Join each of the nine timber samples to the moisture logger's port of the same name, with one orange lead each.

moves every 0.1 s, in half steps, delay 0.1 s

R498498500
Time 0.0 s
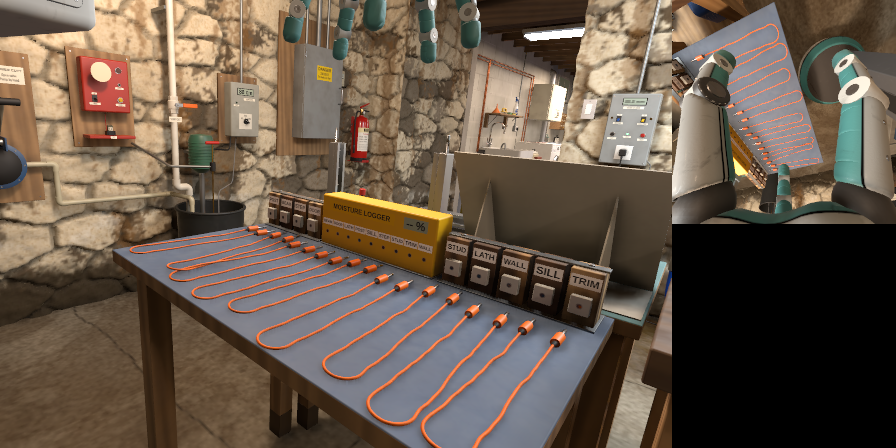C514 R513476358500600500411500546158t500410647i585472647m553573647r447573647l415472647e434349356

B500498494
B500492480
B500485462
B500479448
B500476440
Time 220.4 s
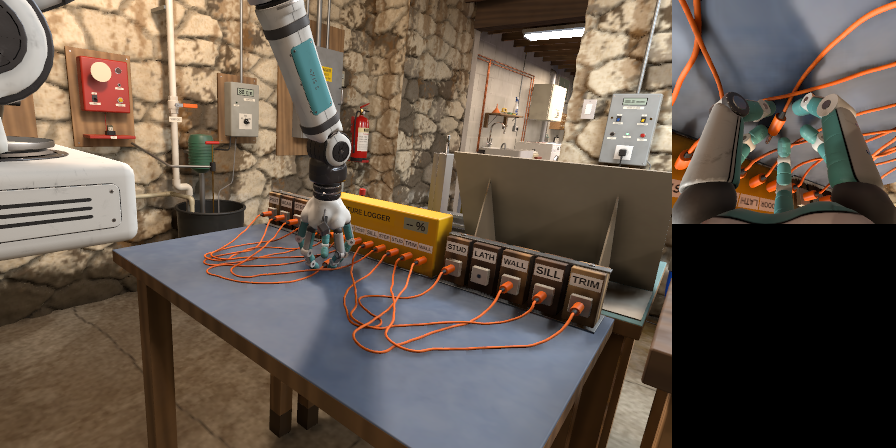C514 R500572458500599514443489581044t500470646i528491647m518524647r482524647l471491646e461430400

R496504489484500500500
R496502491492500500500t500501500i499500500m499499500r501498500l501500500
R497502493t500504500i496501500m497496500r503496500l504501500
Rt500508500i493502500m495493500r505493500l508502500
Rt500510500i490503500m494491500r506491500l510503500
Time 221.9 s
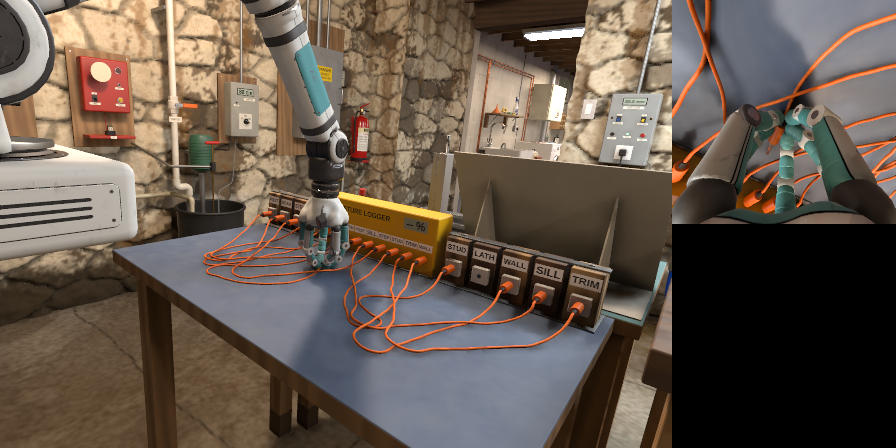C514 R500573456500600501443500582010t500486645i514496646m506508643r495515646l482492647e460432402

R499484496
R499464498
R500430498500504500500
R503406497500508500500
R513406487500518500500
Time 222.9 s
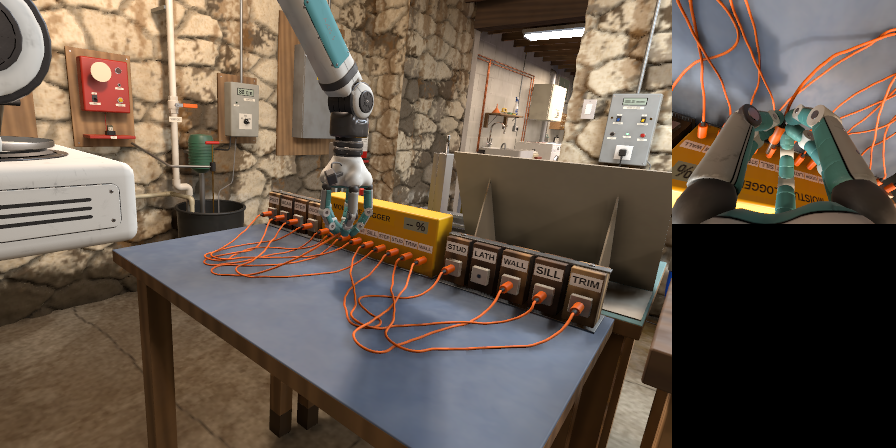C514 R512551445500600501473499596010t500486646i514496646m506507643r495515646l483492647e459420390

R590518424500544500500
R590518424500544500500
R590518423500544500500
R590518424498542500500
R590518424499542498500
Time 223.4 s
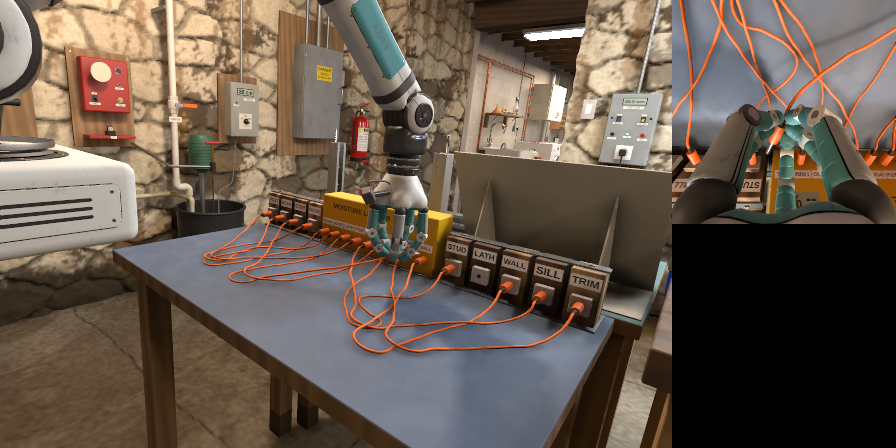C514 R536556426499600501513499599010t500486646i514496646m506507643r495515646l483492647e472425383

R589518426500540498500
R585516427500532498500
R577516434500522500500
R559512450498512500500
R538508468499502498500
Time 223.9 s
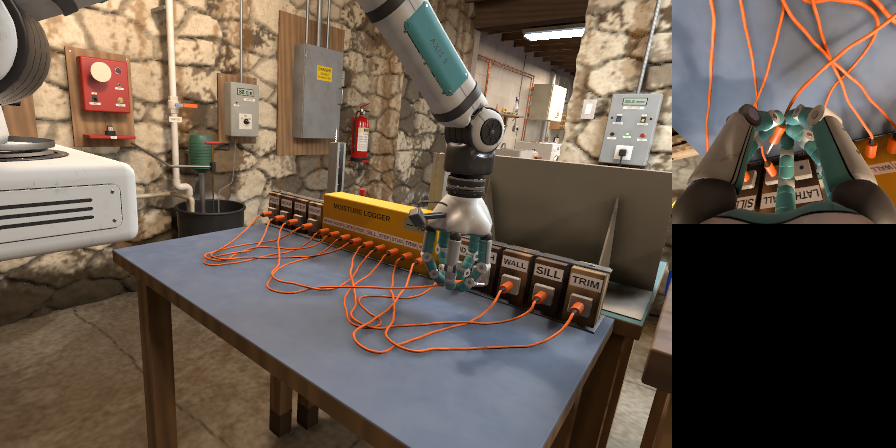C514 R559561407499600501541500591010t500486646i514496646m506507643r495515646l483492647e484435375

R516502492501484496500
R500502510503468497500
R492502527503448495500
R490506535504434493500
R495508538504432491500
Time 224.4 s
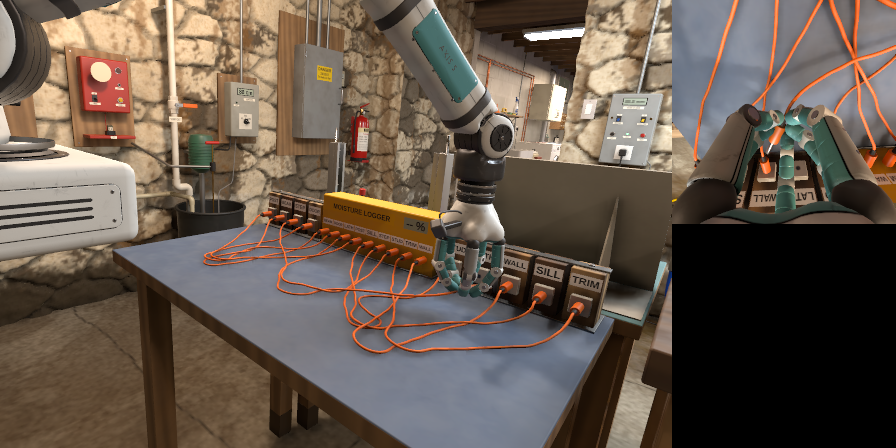C514 R561563408502600502514497599010t500486646i514496646m506507643r495515646l483492647e486437374

R502510537504438491500
R510510529503456495500
R512508519501476496500
R508504510
hold
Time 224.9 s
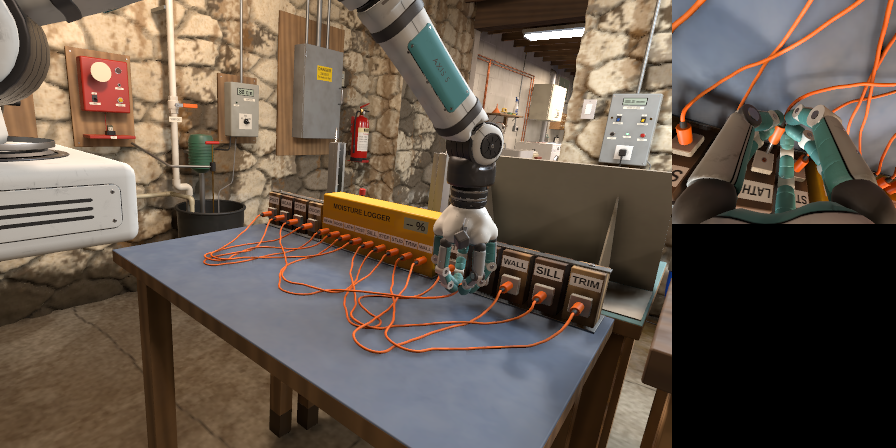C514 R563566416506600506473496596010t500486646i514496646m506507643r495515646l483492647e487440377

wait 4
R498498500
hold
hold
hold
R506496508499500504500
R515494516497500505500
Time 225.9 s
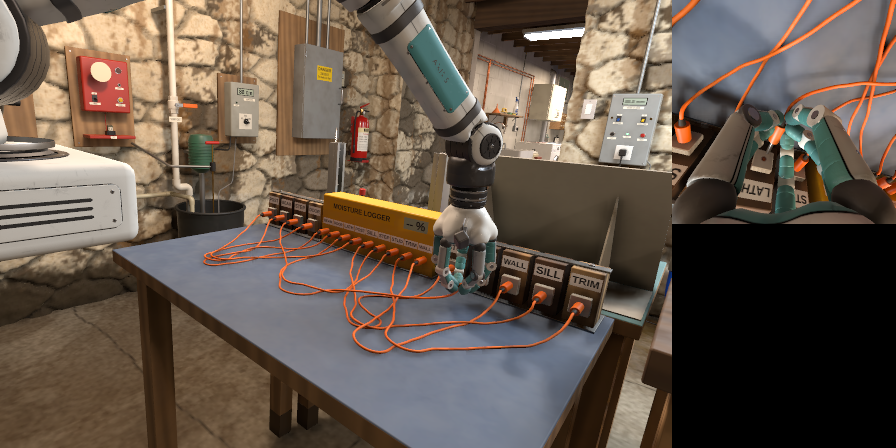C514 R563566417506600506473496596010t500486646i514496646m506507643r495515646l483492647e487440378

R515496516
R510498511
R508498510
R510494511500500500500
R510494511
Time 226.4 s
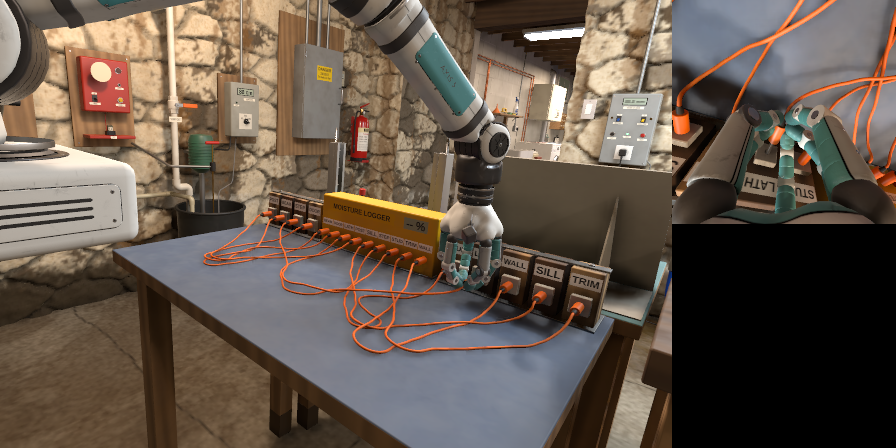C514 R567565421503600504473497596010t500486646i515497646m506507643r495515646l483492647e489445380

R508496508
R508498508
R508496510
R506496508
hold
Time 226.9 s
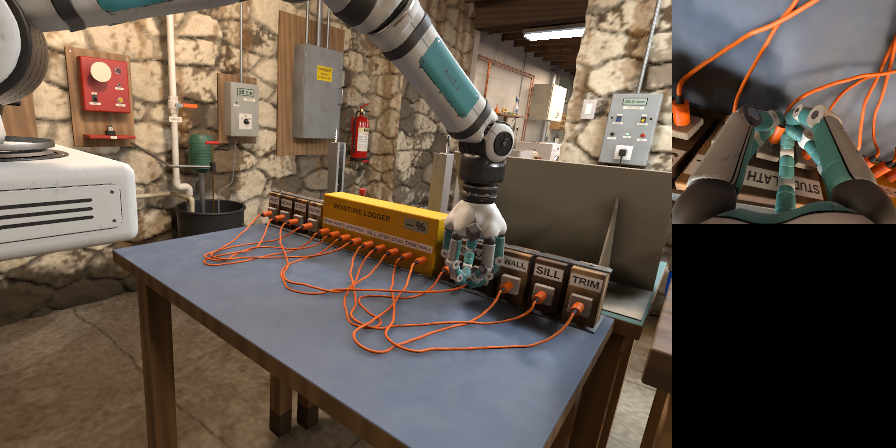C514 R569565423503600504473497596010t500486646i515496646m506507643r495515646l483492647e490448381

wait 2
R498496500t500503498i493501497m498499499r502492496l509506495
R497496497t500499499i498499498m501504501r498497498l504504497
R497486497t500494501i504497500m505509503r494502500l498502499
R497476497500498498500t500492501i506497501m506510503r493504500l496501499
R490476489503488495500i507496502r493503501l496502500
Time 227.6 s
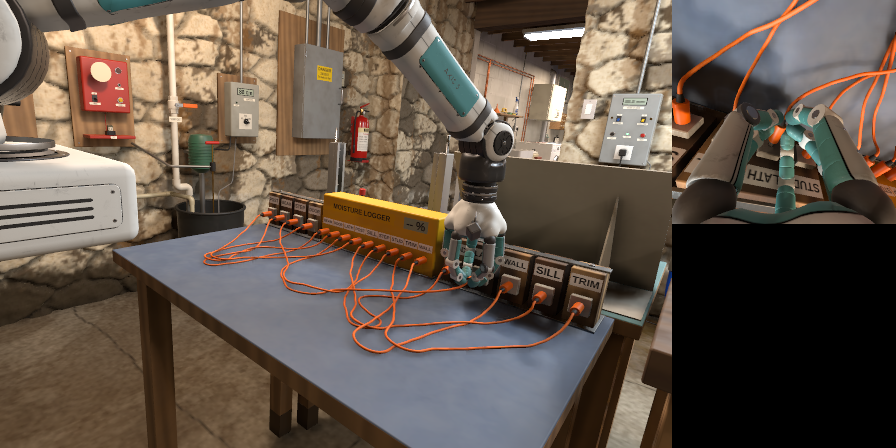C514 R569564423503600504473497596014t500484645i515496645m508510644r494516646l482492647e489448381

R486486480507478489500i504498501m503504501l497500500
R485500476509476488500i501499500r498500500
R487512478509478490500t500502500i498501500m500499500r500498500l502500500
R491524488505486495500t500505500i495502500m497496500r503495500l505501500
R495526495t500508500i492503500m495493500l508503500
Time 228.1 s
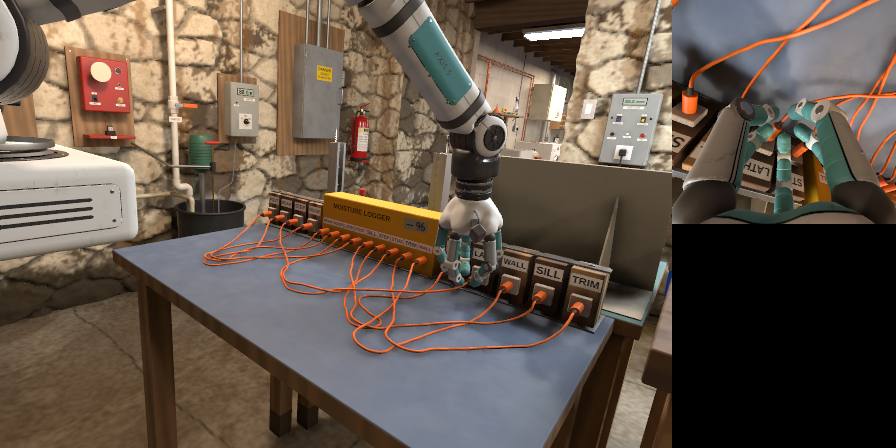C514 R566562419510599511458494590027t500478646i521493646m513517646r487518647l479493646e486439377

R498518500t500505500i495502500m497496500r503496500l504502500
Rt500505500i495502500m497496500r503496500l505502500
Rt500501500i497501499m499498499r501498499l502501499
R500496500t500504497i492502495m496494496r504493496l507503496
R503496503t500508495i486504492m492490493r507488492l513505492
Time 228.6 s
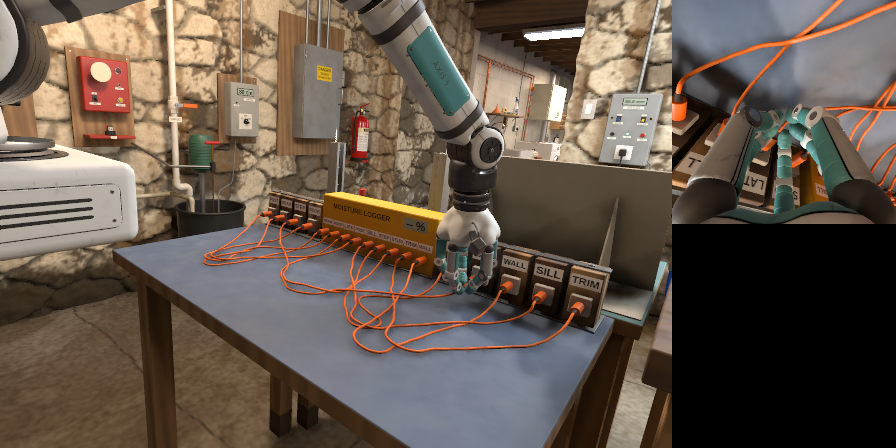C514 R566566419510599512455494589013t500486647i515496648m508511647r492513647l485495647e487441377

R506494508t500510495i483505490m491488492r509486491l516506491
R508494510m493491494
R511494513
R515494516
R516494518
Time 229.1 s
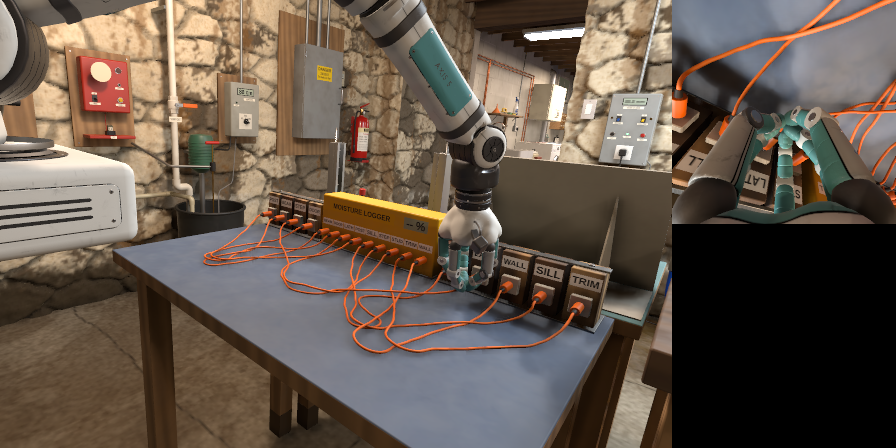C514 R567566420509599512456494589003t500491644i512497646m505505643r495511645l490494645e488442378

R518494519
R518494519
R516494518
R520492521
hold
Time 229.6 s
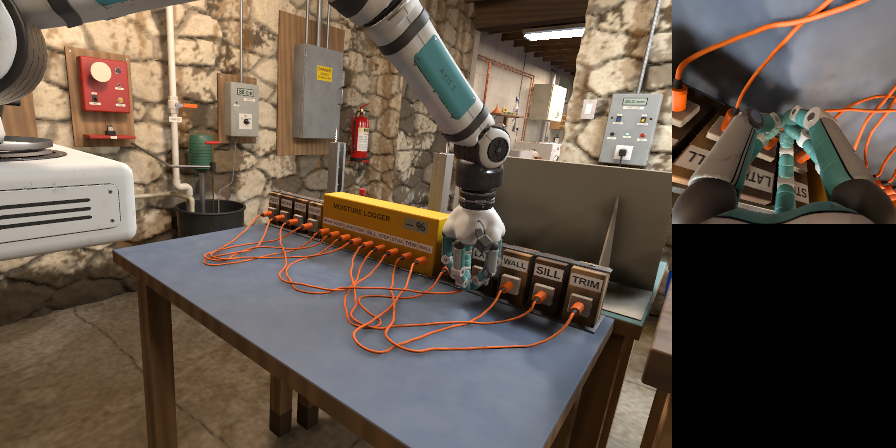C514 R570566422509599511456494589002t500490645i512495646m507504643r498510644l490494645e489446379

hold
hold
R505496505t500505497i487506492m494497496r501493496l509506494
R497498497t500495499i498503496m500506500r495502500l498503498
R493500494t500484501i511499499m508517503r488512502l486499501
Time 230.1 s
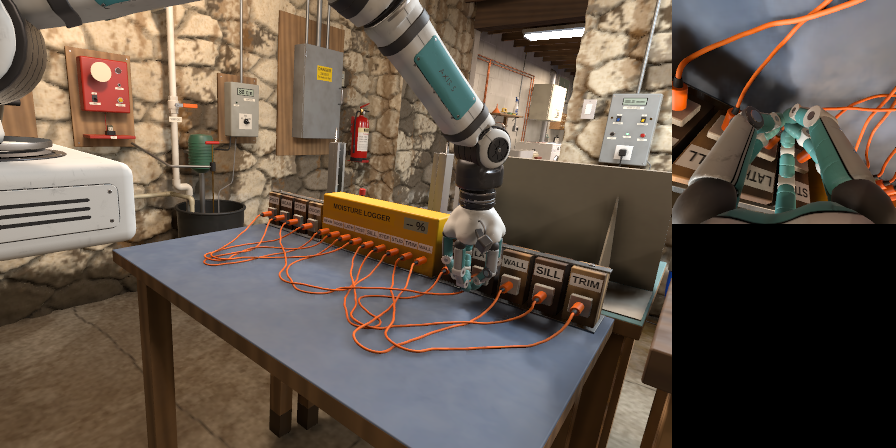C514 R570566422510599511456494589003t500490645i513494647m508503643r499510644l490494645e489446379

R493496494t500481502i516497500m511520504r486514503l482497501
R491490494i517496501m509517503r487512502l482497502
R492480492i512497502m505509502r490508502l485498502
R487474487i504499501r496503501l493499501
R484464482r499500500l499500500
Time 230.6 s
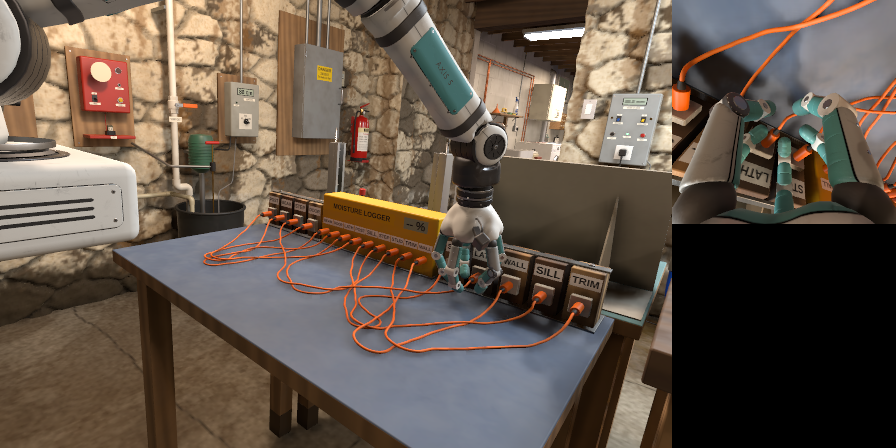C514 R568564421510599512456494589044t500470646i530491646m517524646r482525646l470490646e488442378

R472446469i499500500l502500500
R463430458498500501500i499500500
R453420448495500505500i499500500
R449420445492500506500
R448418443492500508500
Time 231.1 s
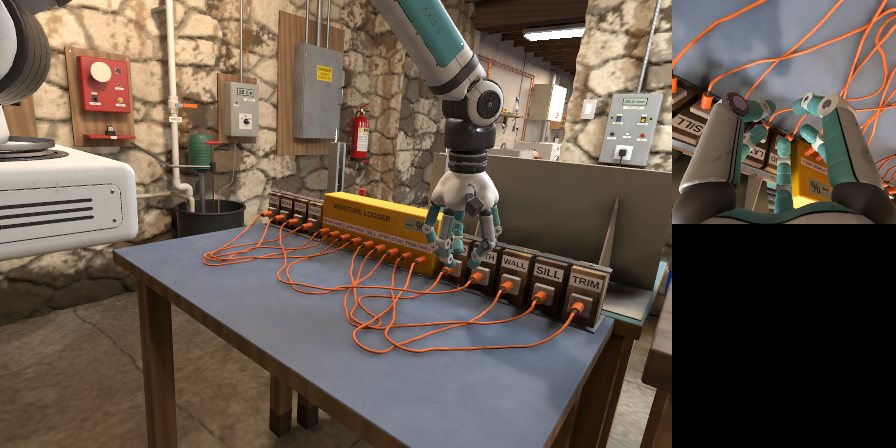C514 R559548411509599510456495589044t500470646i529491647m518524647r482525646l471490647e479427372

R448420443489500510500
R450424443489500510500
R453430448491500510500
R464446461492500508500
R475464474
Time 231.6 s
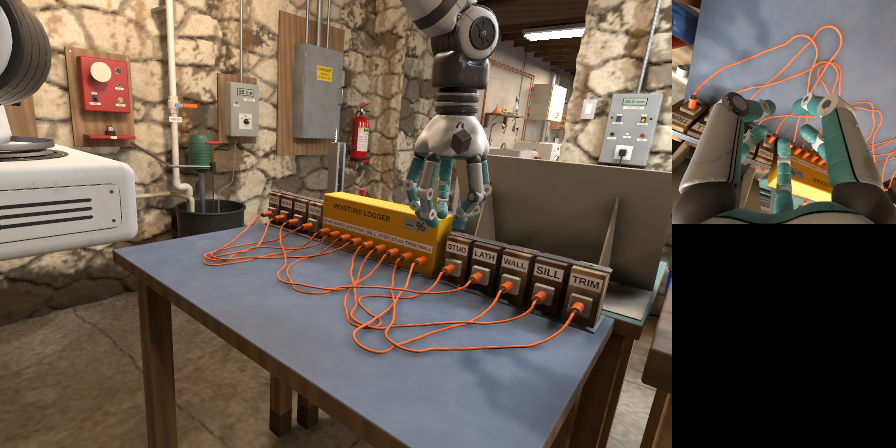C514 R546528396501600502456498590044t500470646i529491647m518524647r482524646l471490647e466412364

R489482487497498503500
hold
R500498498
hold
hold
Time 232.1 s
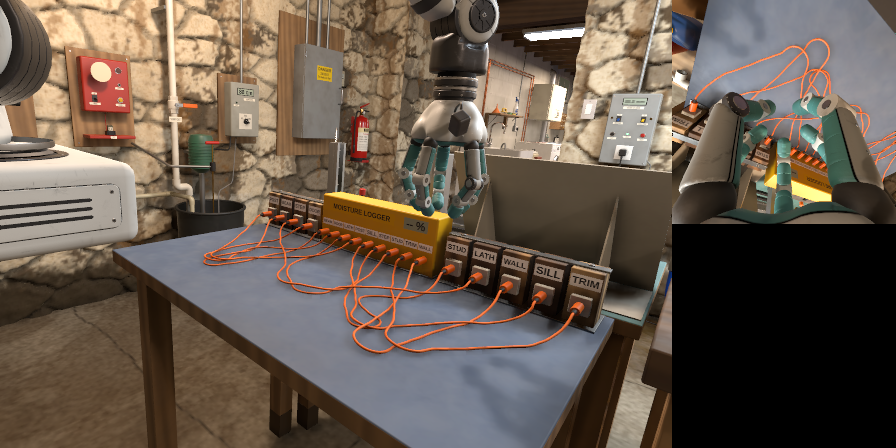C514 R544525394499600500455499589044t500470646i529491647m518524647r482524646l471490647e463410362

hold
hold
hold
hold
hold
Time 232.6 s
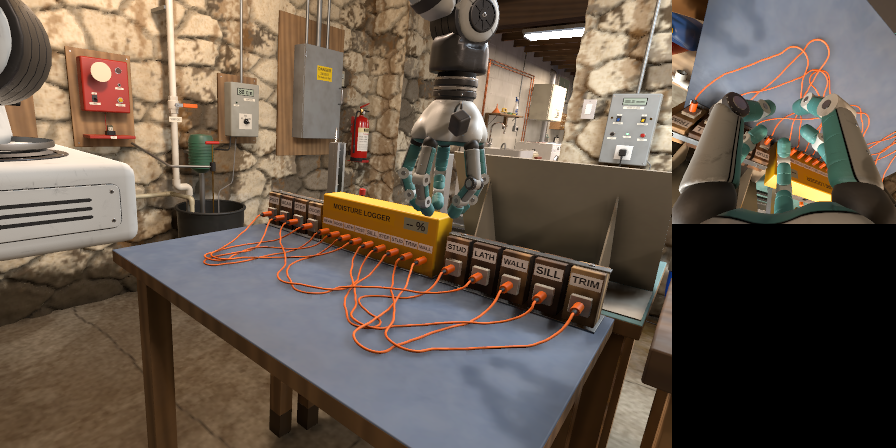C514 R544525394499600500455499589044t500470646i529491647m518524647r482524646l471490647e463410362

hold
hold
hold
hold
hold
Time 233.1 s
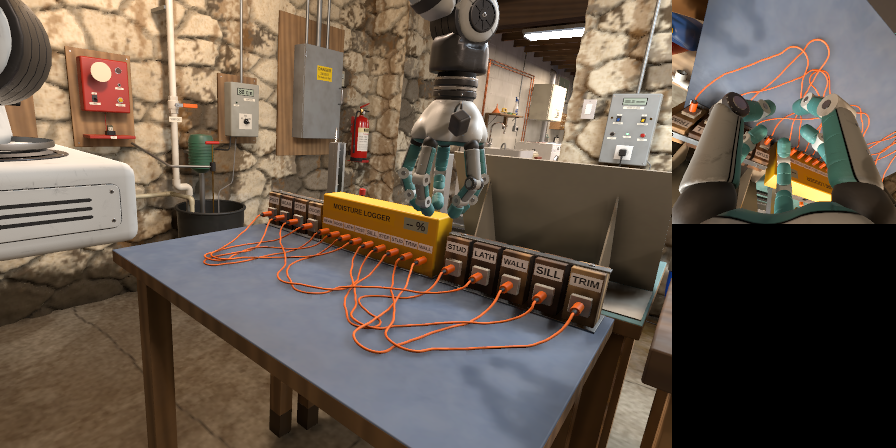C514 R544525394499600500455499589044t500470646i529491647m518524647r482524646l471490647e463410362

done
